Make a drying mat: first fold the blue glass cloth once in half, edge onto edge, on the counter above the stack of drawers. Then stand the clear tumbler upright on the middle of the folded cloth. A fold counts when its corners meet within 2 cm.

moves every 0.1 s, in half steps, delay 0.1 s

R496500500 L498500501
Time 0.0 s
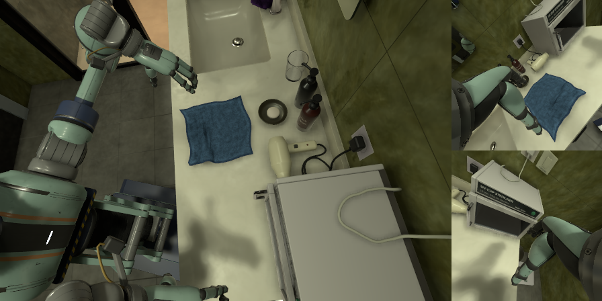C570 R472622224500600500598500480096t515488623i521606624m504606625r487607622e408598160 L448629347501600500402501520096t515512623i521394624m504394625r487393622e377638389

Lm500502500
Li498500500m500519499r500511501
R498498501 L496498500i496500500m500544485r500542494
Li495500500m501555462r502563467
Lm502541456r503551448
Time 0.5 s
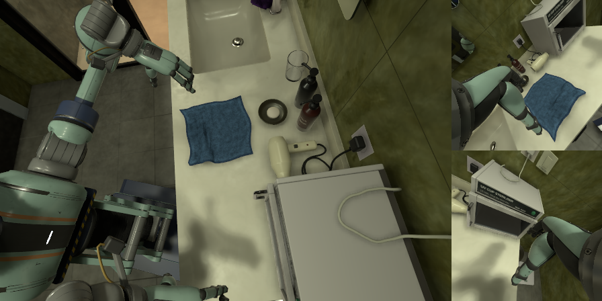C570 R472622224499600500598500480096t515488623i521606624m504606625r487607622e408598160 L448629347500600500402500520086t515512623i518395624m504428617r487423620e377638389

Li498500500m502517469r503523456
hold
Lm500501494r500500492
Lm500500496r500499496
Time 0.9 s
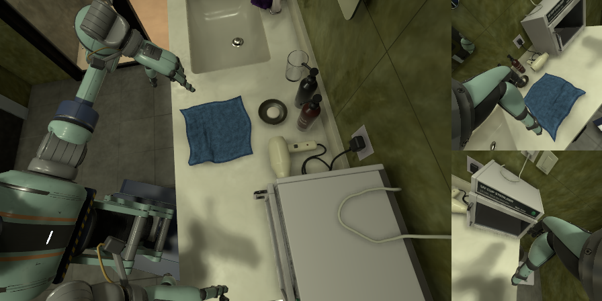C570 R472622224499600500598500480096t515488623i521606624m504606625r487607622e408598160 L448629347500600500402500520072t515512623i516395624m506456578r490460570e377638390

Rm500498500
Ri498500500m500481499r500489501 Lr500500499
Ri496500500m500456485r500458494
Ri495500500m502445462r502437467
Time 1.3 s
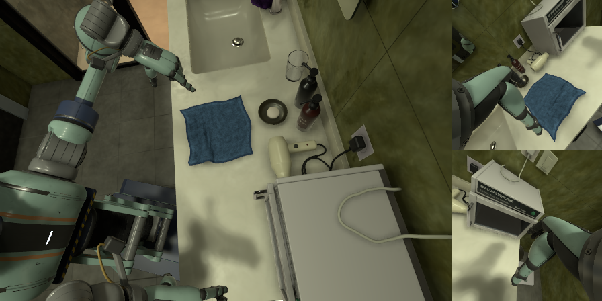C570 R472622224499600500598500480096t515488623i520606624m504594625r487599622e408598160 L448629347500600500402500520072t515512623i515394624m506456575r490460566e377638390

Rm502459456r503450447
Ri498500500m502483469r502478457
Rr501496480
Rm500499494r500499493
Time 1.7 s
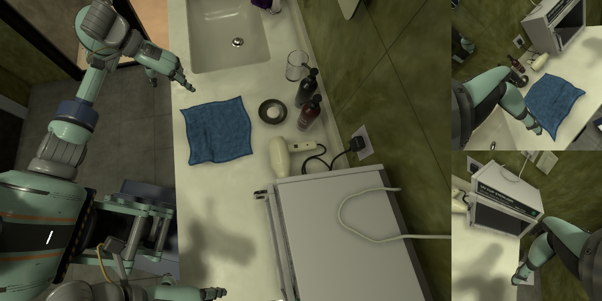C570 R472622224499600500598500480071t515488623i516605624m506544580r490540572e408598160 L448629347500600500402500520072t515512623i515394624m506456575r490460566e377638390

Ri499500500m500500496r500500495
R494504511500496500500t500503501i500496501m500500497 L497504503t500496501i500503501
R489514530503490501500t500507501i500493501 L494512507500498500500t500493502i500507502
R484526552504484500500t500510501i500491501 L491522510498498501500t500490501i500510501
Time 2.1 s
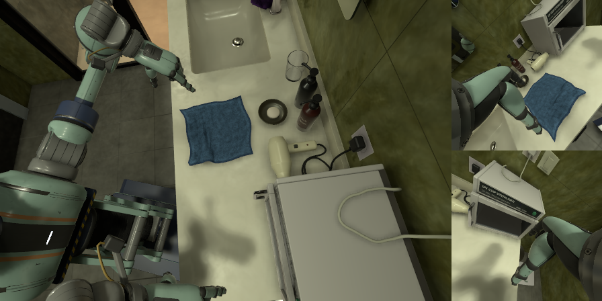C570 R471623225499600500598501482069t515489623i515602625m506544575r490540566e408598160 L448630347500600501402500520069t515510624i515396624m506456575r490460566e377639390

R481534570504482500500t500511500i500490500 L490530513496498500500t500490500i500510500
R478542584505480502500t500510500i500490500 L489538515497496499500t500489500i500510500
R474548597507476501500t500510500i500490500 L487544516498496501500t500490500i500510500
R473550599507474501500t500511500i500490500 L486550519496496501500t500490500i500510500
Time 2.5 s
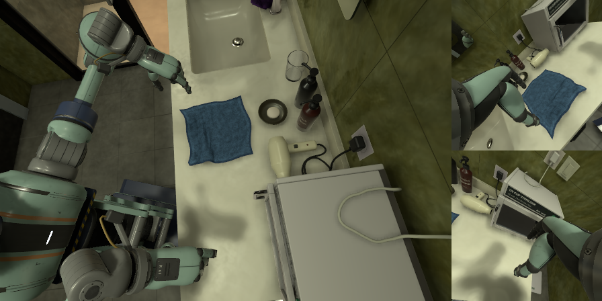C570 R468631241498600504600502496049t515503624i515589625m506544575r490540566e412602165 L446637350500600499402501518049t515497625i516410625m506456575r490460566e371643390

R473550599507474501500t500511500i500489500 L487556520t500489500i500511500e476534499
R473550599507472501500t500512500i500489500 L486560523497496499500t500490500i500511500e474540495
R475550599507472501500t500510500i500489500 L484560524497496499500t500490500i500511500e475542493
R475548599508472503500t500509500i500496500 L485558521496496500500t500491500i500510500
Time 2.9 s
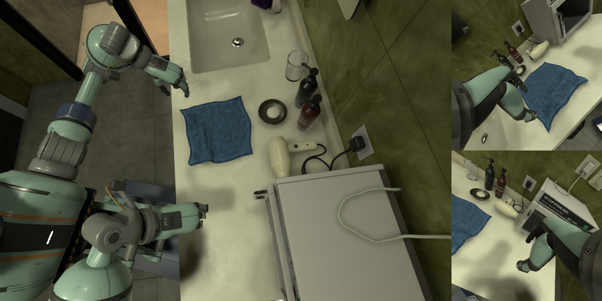C570 R462642262496600508599503516028t515516624i515576625m506544575r490540566e417608175 L444650354500600497401501515030t515484625i516424625m506456575r490460566e363653390

R473552599510470503500t500503500i500496500 L486558519496496501500t500491500i500505500
R474550601509470501500t500502500i500497500e511522554 L490554517496496501500t500497500i500504500
R473550599509470501500t500499500i500499500e504502557 L490552513498496501500t500497500i499502500
R474548597509472501500t500508499i500492499m500500498r500500498e506518558 L489548511497496499500t500496499i500506499m500500499r500500499
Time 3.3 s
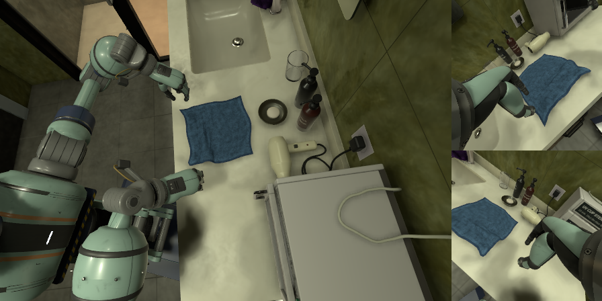C570 R458652281492599512594504535021t515522624i515571625m506544575r490540566e421613187 L442661358499600494401500512018t515476625i516431626m506456575r490460566e355662387

R475550594508472503500t500501500i500499500m500500499r501500500e510540561 L491542510496496500500t500498500i500501500r499500500
R480556584508474503500t500503500i500497500r501500500e511556554 L494538507496496501500r499500500
R483560570507474501500t500499500i500502500m500500501r500500501 L496534506498496501500e504522494
R487560548507476501500 L497530503498496501500r501500500e515524494
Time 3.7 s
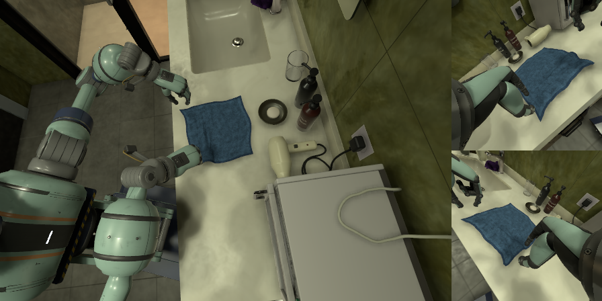C570 R453665303487598515583503555016t515525624i516568625m506544573r491540566e422618200 L441671360499600492400500509015t515474625i516433625m506456574r489460566e348666385

R490556530507478501500t500499500 L496526501r501500500e510512498
R494548513506482500500 L496520500497498499500
R495538504504484500500 L497516499497498499500
R498524501504490500500 L498510501
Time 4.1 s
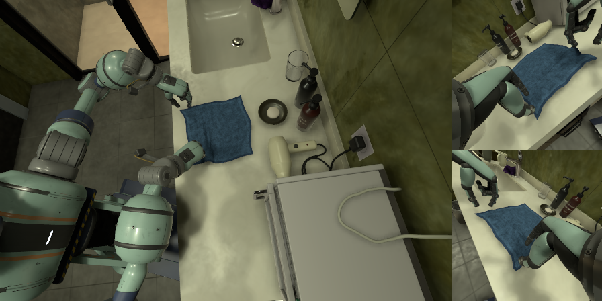C570 R452676309484597517574501568017t515525624i516569625m506544574r490540566e423628204 L440677360500600490400500507015t515474625i516433625m506456574r490460566e347672382

R498508501503496501500
R497500499
hold
hold
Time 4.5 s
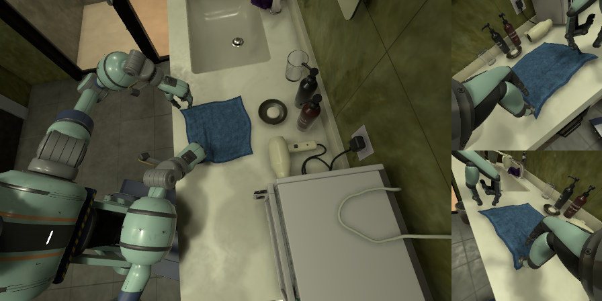C570 R452678309482597518571500570017t515524624i516569625m506544574r490540566e424631203 L441678360499600490400500507015t515474625i516433625m506456574r490460566e346673382

hold
R496498500
R494496500 L496498501
hold
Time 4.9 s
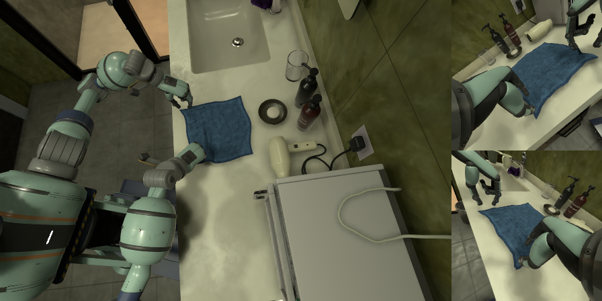C570 R451678309482597518571500570017t515524624i516569625m506544574r490540566e424631203 L441678360499600490400500507015t515474625i516433625m506456574r490460566e346673382

R496498500
L496498500
hold
R497502499 L498500501
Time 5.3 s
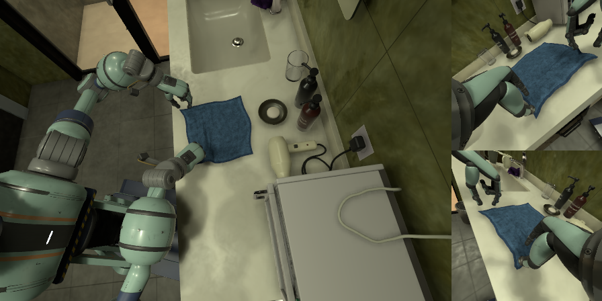C570 R451678309482597518571500570017t515524624i516569625m506544574r490540566e424631203 L440678360499600490400500507015t515474625i516433625m506456574r490460566e346673382

R496512501 L498512501500498500500
R494524502 L498524501
R494530502 L496528501500498500500
R494528500 L496526501500498500500
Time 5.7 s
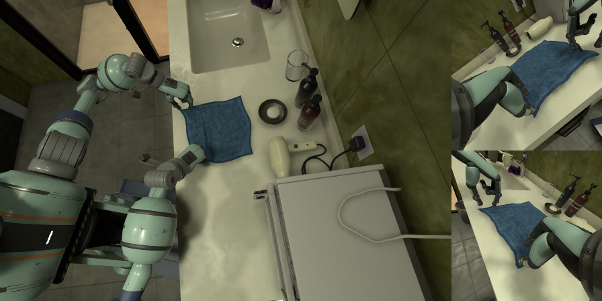C570 R451681309482597518571500570017t515524624i516569625m506544574r490540566e424632203 L440681360499600490400500506015t515474625i516433625m506456574r490460566e345674381

R494522500 L498522501500496500500
R494516502 L497518499
R494512502499502498500 L498510501
R496510501 L498506501
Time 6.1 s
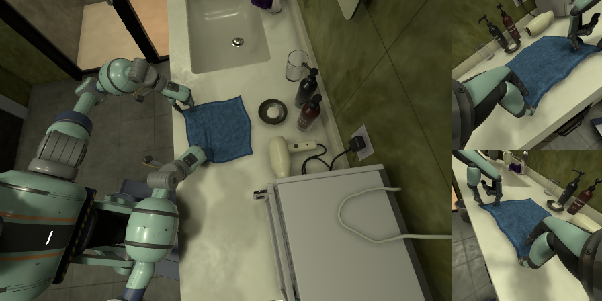C570 R450686310482597518572500570017t515524624i516569625m506544574r490540566e424635203 L440686360499600490400500504015t515474625i516433625m506456574r490460566e343675380

R496508501500500500500 L496506500
R496506501 L496506500
R494506500 L497506499
R494506502 L498506501i499499500
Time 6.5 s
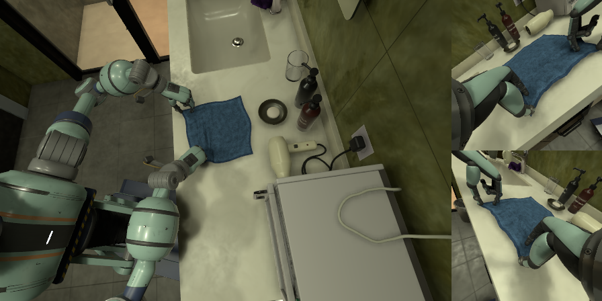C570 R450688310483597518572500570017t515524624i516569625m506544574r490540566e424636204 L440687360499600490400500504015t515474625i516433625m506456574r490460566e342676380

R496508501t500503500i500498500 L498506501
R496508501t500508499i500494499m500500497r500500497
R496508501t501509498i501492498
Ri500494499m500500497r500500497
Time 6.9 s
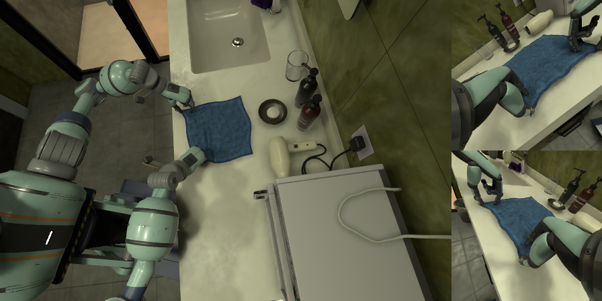C570 R450689310483597518572500570011t516528624i516566624m506544572r490540565e424636204 L440687360500600490400500504015t515474625i515433625m506456574r490460566e342676380

Rt500502500i500499500m500500497r500500497
Rt499498501i499502501m500500497r500500497 Lt501500499
Rt499497501i499503501m500500497r500501498
R498506501t499497501m500500499
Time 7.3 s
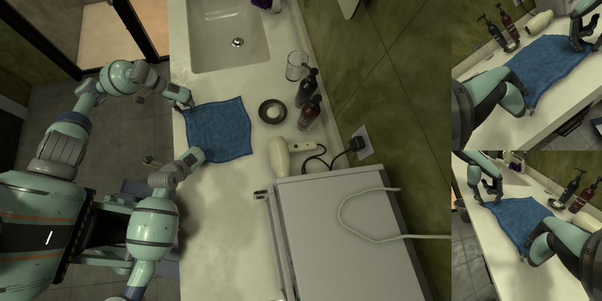C570 R450689310483597518572500570005t516533623i516562624m506544569r490540561e424637204 L440687360500600490400500504015t515474624i515433625m506456574r490460566e342676380

Rt499499501i500501501m500500501r500501501 Lt500499500i500501500
R499508503t499503500i500497500m500500501 Lt500497500i500504500
R501508502t500507499i501494499m500501498r500501498 L501506502t500497501
R501508504t500508498i501493498m500500497 L503506501t500497501i500505500
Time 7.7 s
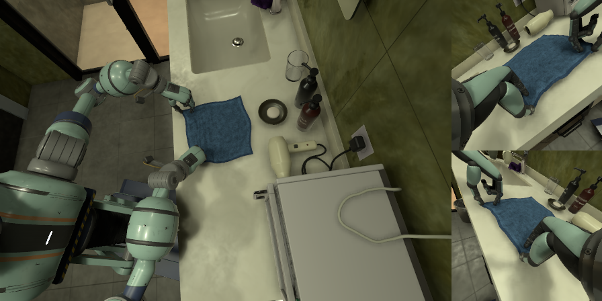C570 R450689310483597518572500570004t516534623i516561624m506544568r490541561e424637204 L440687360500600490400500504013t515473624i515434625m506456574r490460566e342676379

R501506504m500500497 L503506501t500497500i501505500
R500506504t499504499i500496499m500500497r500501497 L503506501t500495500i501505500
R500506506 L503506503t500494500i501505500
R502506506m500501498 L503506503i500505500
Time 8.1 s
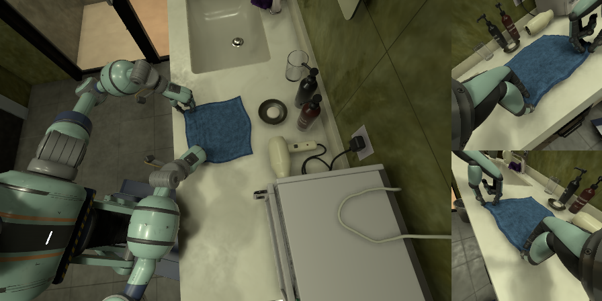C570 R451689311483597518572500570000t517538622i517556623m506544564r490543557e424637205 L441687360500600490400500504007t515470625i516440625m506456574r490460566e343676380

R502506506t499504499 L503506501t499495500i500505500
R501508504t499505499i500497500 L504506500t499494499i500505500
R501508504 L505508502t500493499i501505500
R502508506i500496499 L505506502t500493499i501505499
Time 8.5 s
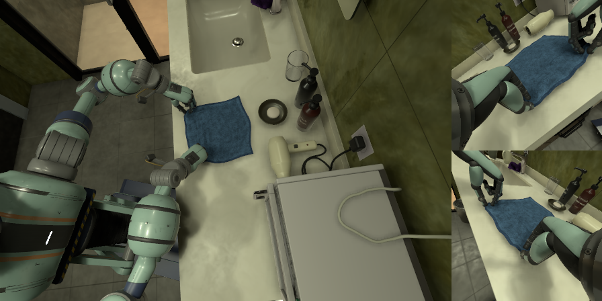C570 R451689312483597518572500570000t517538623i516556623m506545563r490543556e424637206 L442687359499600491400500504000t515466625i516446626m506456574r490460566e344675380

R504508505t499506498i501496499r500500499 Li501505499
R504508505t499507498i501495499 L503506501t499495500
R501508504 L503506501t499499500
Li500505499
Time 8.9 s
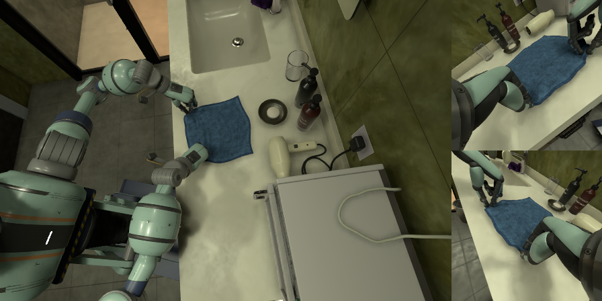C570 R452689313483597518572500570000t517538623i517555623m506545563r490543555e423637207 L443687359500600490400500504000t516463625i517449626m506456574r490460566e345675381

Rt499508498 L501508502t500493498
Lt500488496i501508497m500500498r500500498
Lt501483495i502512495m500500497r500500497
Ri501494498 Lt501484495m500500497r500500497
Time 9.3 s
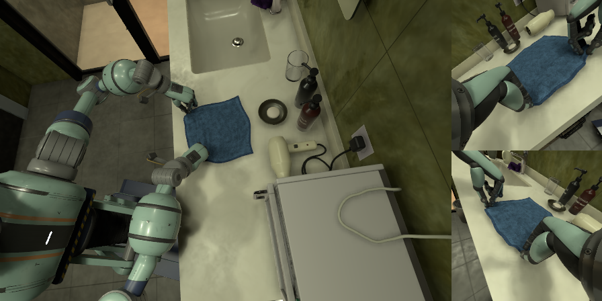C570 R452689313483597518572500570000t517538623i517555624m506545563r490543555e423637207 L443687359499600490400500504000t515462625i517453624m506456573r490460565e345675381

Lm500500497r500500497
L499504503i502509496
L497488503500494500500t501493497i501501499m500501500r499500500
L496472501499488498500t500507499i498485502m500500503r500500503
